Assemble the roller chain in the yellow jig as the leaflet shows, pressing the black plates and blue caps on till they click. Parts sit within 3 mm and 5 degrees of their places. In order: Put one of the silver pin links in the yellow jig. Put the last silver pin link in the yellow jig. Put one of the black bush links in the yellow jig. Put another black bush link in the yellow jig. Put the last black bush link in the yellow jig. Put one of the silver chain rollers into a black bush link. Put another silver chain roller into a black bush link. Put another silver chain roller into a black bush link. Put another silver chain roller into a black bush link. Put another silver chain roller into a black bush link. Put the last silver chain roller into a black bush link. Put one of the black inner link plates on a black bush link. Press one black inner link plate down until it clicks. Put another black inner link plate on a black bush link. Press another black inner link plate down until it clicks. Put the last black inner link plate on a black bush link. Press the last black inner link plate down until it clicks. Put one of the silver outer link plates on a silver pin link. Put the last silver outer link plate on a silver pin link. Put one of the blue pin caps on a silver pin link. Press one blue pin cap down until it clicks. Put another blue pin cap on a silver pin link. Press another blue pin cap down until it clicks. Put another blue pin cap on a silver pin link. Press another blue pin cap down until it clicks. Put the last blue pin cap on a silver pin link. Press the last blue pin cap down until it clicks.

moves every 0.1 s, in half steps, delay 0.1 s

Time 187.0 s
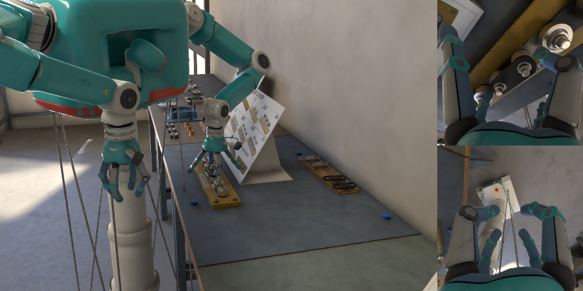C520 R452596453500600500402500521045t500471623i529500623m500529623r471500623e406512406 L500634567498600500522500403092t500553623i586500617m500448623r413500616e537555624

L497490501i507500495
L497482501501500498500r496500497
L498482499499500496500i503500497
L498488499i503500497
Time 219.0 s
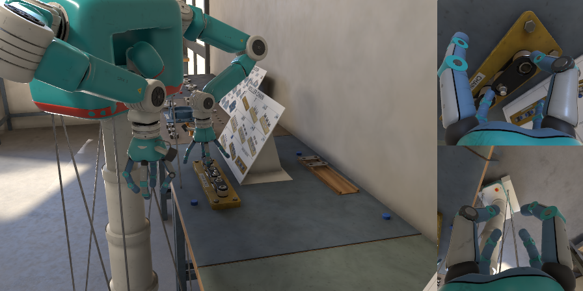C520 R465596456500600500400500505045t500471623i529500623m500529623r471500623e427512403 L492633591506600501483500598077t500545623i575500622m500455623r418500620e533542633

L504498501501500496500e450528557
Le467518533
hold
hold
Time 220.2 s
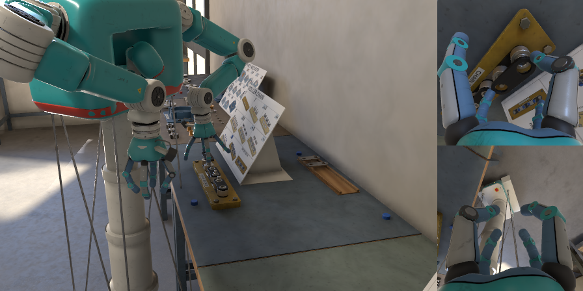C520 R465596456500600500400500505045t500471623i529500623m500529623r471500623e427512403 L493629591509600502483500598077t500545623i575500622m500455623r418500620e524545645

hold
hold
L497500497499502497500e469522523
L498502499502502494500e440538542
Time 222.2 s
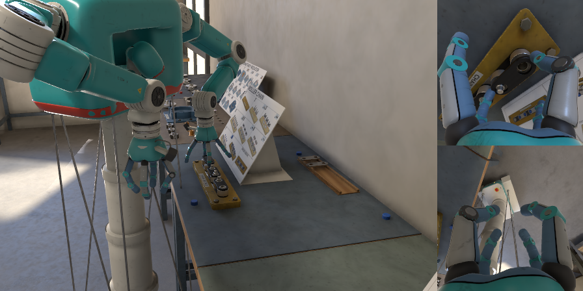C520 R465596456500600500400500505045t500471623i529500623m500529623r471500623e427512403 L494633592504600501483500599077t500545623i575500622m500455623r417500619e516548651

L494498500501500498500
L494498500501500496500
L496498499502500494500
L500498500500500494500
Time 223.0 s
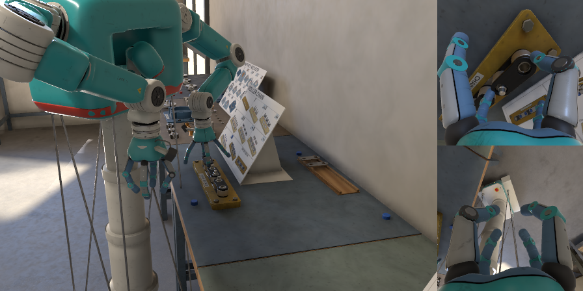C520 R465596456500600500400500505045t500471623i529500623m500529623r471500623e427512403 L493633591508600502483499599077t500545623i575500622m500455623r417500619e515550651

hold
Lt500480496m500528494r499500499
Lt500493499m500510499
Lt500501500m500499500r499500500
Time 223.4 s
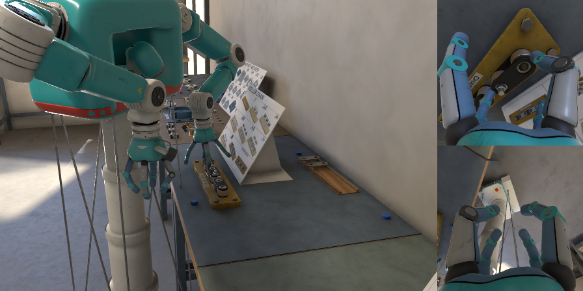C520 R465596456500600500400500505045t500471623i529500623m500529623r471500623e427512403 L493633591508600502483499599077t500545623i575500622m500455623r417500619e515551651

Lt500502500m500498500
Lt500503500m500497500
Lt500504500m500497500
Lt500506500i510500495m500495500r493500495
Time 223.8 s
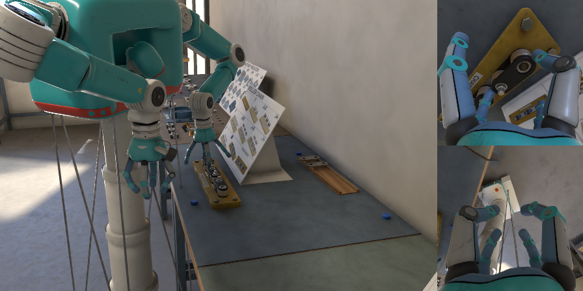C520 R465596456500600500400500505045t500471623i529500623m500529623r471500623e427512403 L493633591508600502483499599083t500548623i575500622m500452623r418500619e515551651

Lt500504500i514500492r491500494
Li515500491r492500494
Li512500492m500499500r492500494
Li509500494r494500495
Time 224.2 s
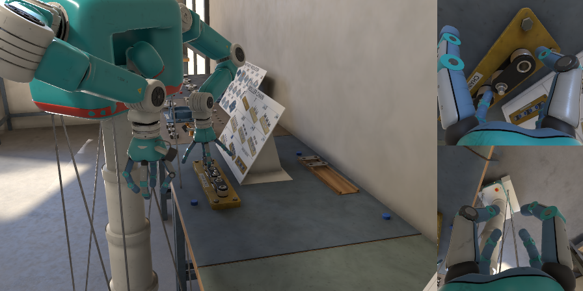C520 R465596456500600500400500505045t500471623i529500623m500529623r471500623e427512403 L493633591508600502483499599092t500553623i587500616m500448623r410500614e515551651

L499492502499500504500
L502484501497500508500i503500498
L506484502499500510500i502500498
L504488499498500512500r499500499
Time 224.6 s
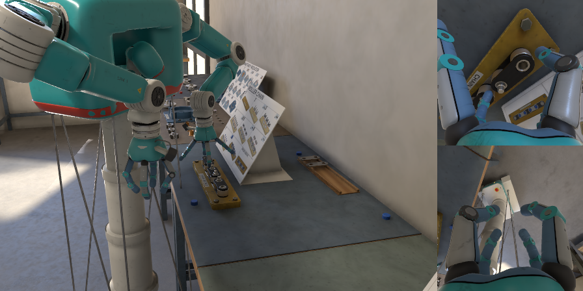C520 R465596456500600500400500505045t500471623i529500623m500529623r471500623e427512403 L494632592506600501483500599092t500553623i594500610m500447623r405500610e516548651

hold
L500496500
L499498502499500502500
Lt500491500m500509500
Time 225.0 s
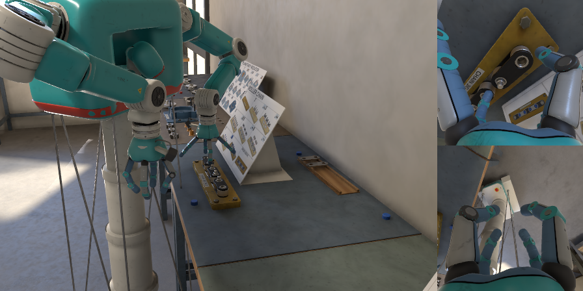C520 R465596456500600500400500505045t500471623i529500623m500529623r471500623e427512403 L494631591501600500483500599092t500553623i596500609m500447623r404500609e518546652

Lt500497500m500504500
Lt500490500i497500502m500515499r503500502
Lt500497500i501500500m500505500r500500499
Lt500493500m500505500r499500499
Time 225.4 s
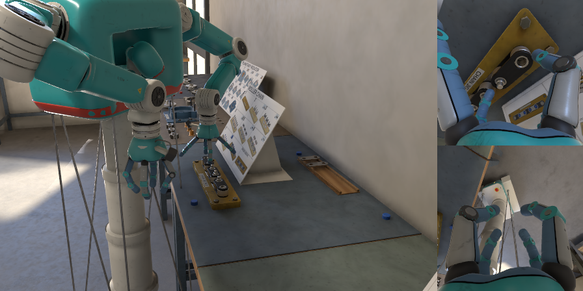C520 R465596456500600500400500505045t500471623i529500623m500529623r471500623e427512403 L494631591500600500483500599081t500548623i596500609m500454623r404500609e518545652

Lt500495500i501500500m500512499r499500500
Lt500486497i497500503m500525494r501500501
Lt500497500i500500501m500505500r500500501
Lt500502501m500493501
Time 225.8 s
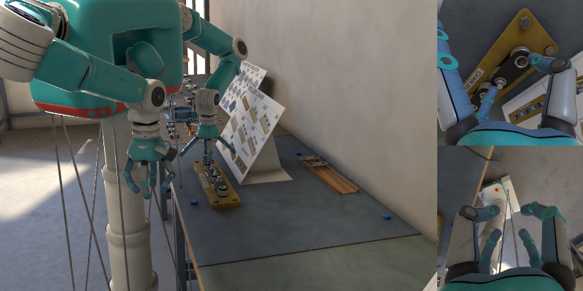C520 R465596456500600500400500505045t500471623i529500623m500529623r471500623e427512403 L494631591500600500483500599060t500539623i596500609m500466622r404500609e518545652

L499504504m500489502
L499508502i501500499m500491501r499500499
L498510499t500501500i502500498m500497500
L498512499
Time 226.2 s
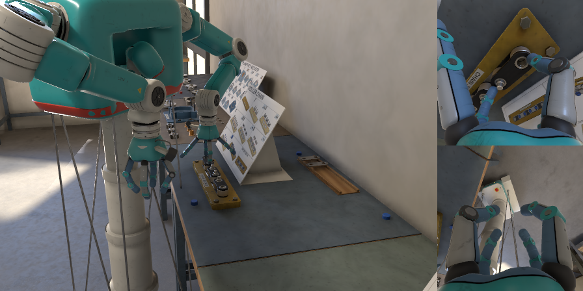C520 R465596456500600500400500505045t500471623i529500623m500529623r471500623e427512403 L494632591500600500483500599066t500540623i595500610m500461623r404500609e518546652

L497516501m500497501
L499520504
L499522504m500495502
L499524504
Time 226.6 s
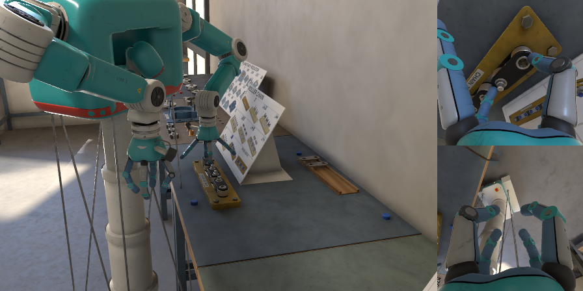C520 R465596456500600500400500505045t500471623i529500623m500529623r471500623e427512403 L494632591500600499484501599067t500542623i595500610m500462621r404500608e517546652

Lm500494503
Lt500498501m500493504
hold
Lt500497501m500492505
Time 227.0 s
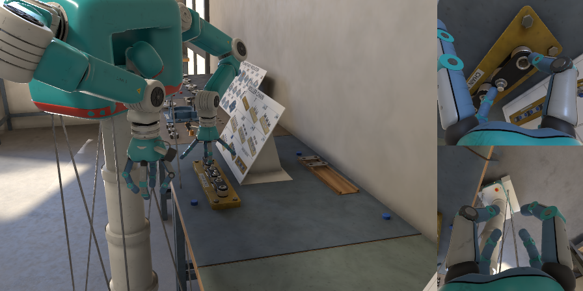C520 R464596456500600500400500505045t500471623i529500623m500529623r471500623e427512403 L494632591500600499484501599067t500542623i595500610m500462621r404500608e517546652

L499514504t500504501m500484504
L499500504t500505501m500482504
L499478504t500508500m500479502
L500450500t500507500m500478501
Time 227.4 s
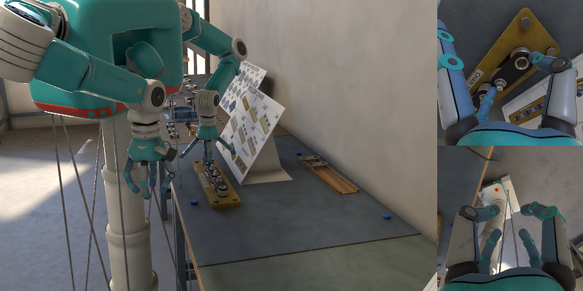C520 R465596456500600500400500505045t500471623i529500623m500529623r471500623e427512403 L494631592500600499484501599077t500545624i595500610m500455624r404500608e517546652

L499444497t500503500m500497499
L498468499m500506499
Lt500499500m500509499
Lm500506499
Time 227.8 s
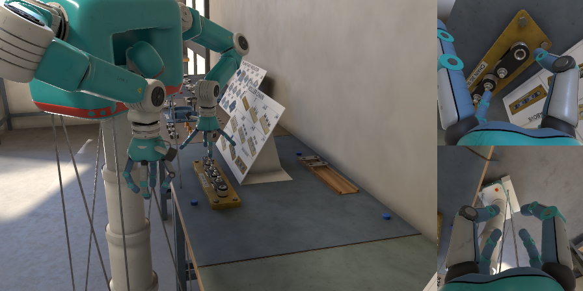C520 R465596456500600500400500505045t500471623i529500623m500529623r471500623e427512403 L494623592500600500483500599089t500549624i595500610m500447624r404500608e519541653

hold
hold
Lm500501500
L498500499
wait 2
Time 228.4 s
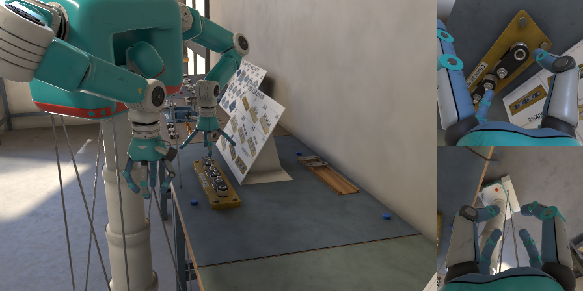C520 R465596456500600500400500505045t500471623i529500623m500529623r471500623e427512403 L494624591500600500484500599085t500549624i595500610m500451623r404500608e519541653

hold
L500498500e508496494
Le522488480
Le533480472
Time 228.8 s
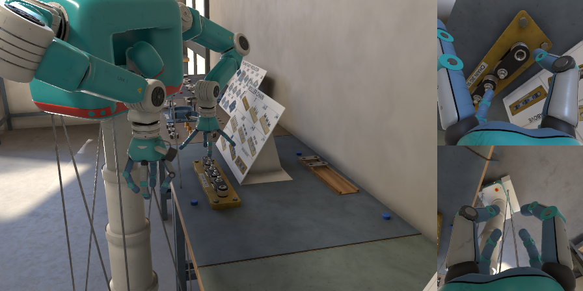C520 R465596456500600500400500505045t500471623i529500623m500529623r471500623e427512403 L494624591500600500484500599084t500549624i595500610m500451623r404500608e520541653

Le537478467
Le536478464
Le535478462
L499498502e533478461
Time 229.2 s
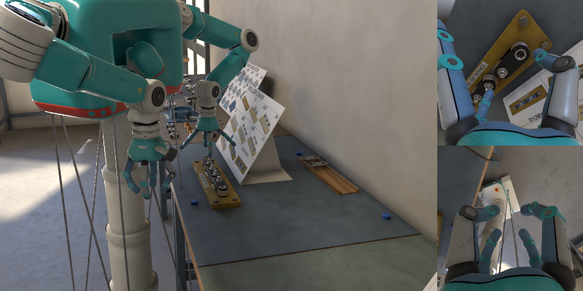C520 R465596456500600500400500505045t500471623i529500623m500529623r471500623e427512403 L494624591500600500484500599084t500549624i595500610m500451623r404500608e527536646

Le532480458
Le533478455
Le522486468
hold
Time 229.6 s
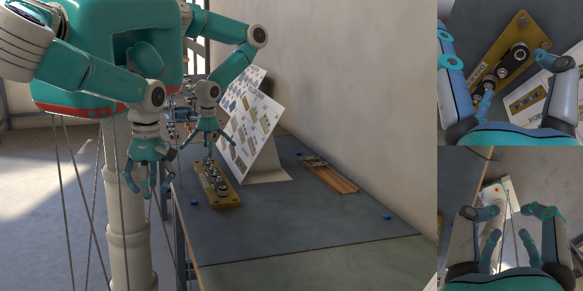C520 R465596456500600500400500505045t500471623i529500623m500529623r471500623e427512403 L494624591500600499484500599084t500549624i595500610m500451623r404500608e535532637

hold
hold
L499498502
L500498500t500503500m500498500
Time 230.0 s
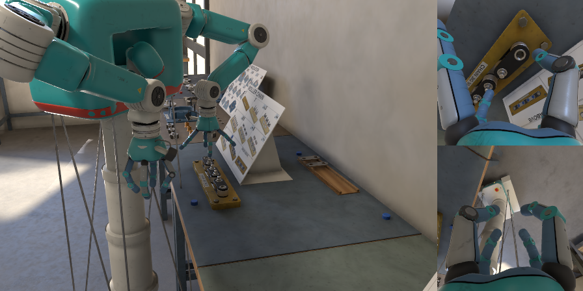C520 R465596456500600500400500505045t500471623i529500623m500529623r471500623e427512403 L494624591500600500483500599084t500549624i595500610m500451623r404500608e536531636

L507498481501494498500t500504500m500496500
L516498455501486498500
L524498428500480500500
L531498407500474500500
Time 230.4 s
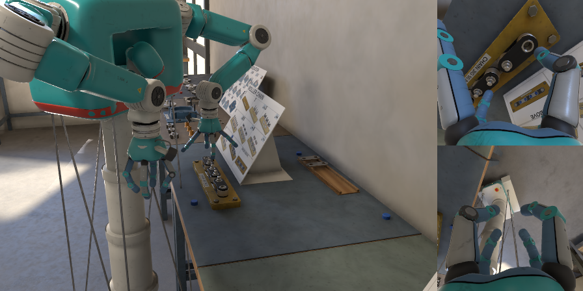C520 R465596456500600500400500505045t500471623i529500623m500529623r471500623e427512403 L497624585500600500476500597091t500552624i595500610m500448623r404500608e537532632

L536500398500472500500
L538500395500470500500e517510417
L535500396500470500500
L537498396500470500500
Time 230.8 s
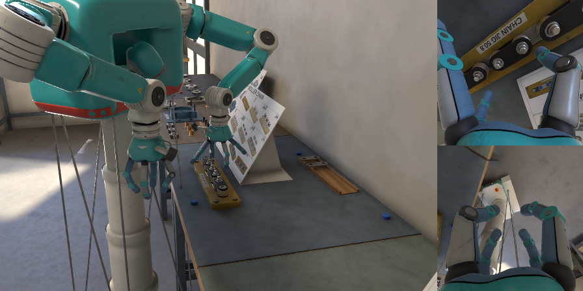C520 R465596456500600500400500505045t500471623i529500623m500529623r471500623e427512403 L505624562500600500456500590092t500553624i595500610m500447623r404500608e542535616

L546498406501468498500
L561496413501464498500
L579496439498460499500
L596494468498460499500
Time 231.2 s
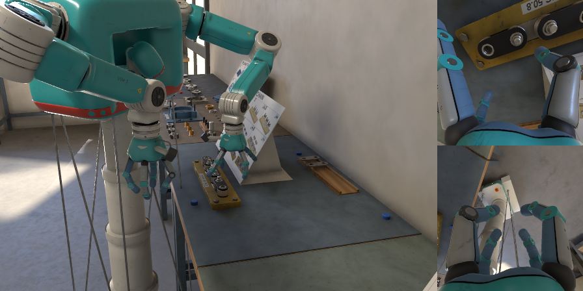C520 R465596456500600500400500505045t500471623i529500623m500529623r471500623e427512403 L517624542500600501434499575092t500553624i595500610m500447623r404500608e543537601

L605492503500464500500
L603492526500466500500
L602492541499468497500
L600492546499470497500
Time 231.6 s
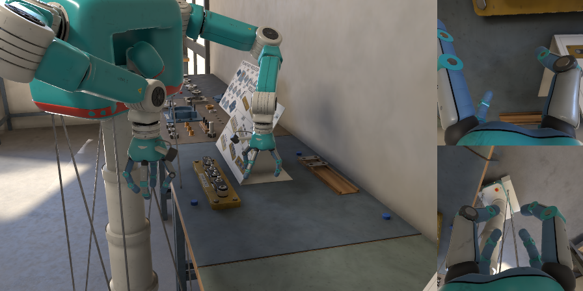C520 R465596456500600500400500505045t500471623i529500623m500529623r471500623e427512403 L540623544500600500416499554092t500553624i595500610m500447623r404500608e544533605

L598492548500472500500
L598492546500472500500
L598492548501470498500
L596492551501470498500
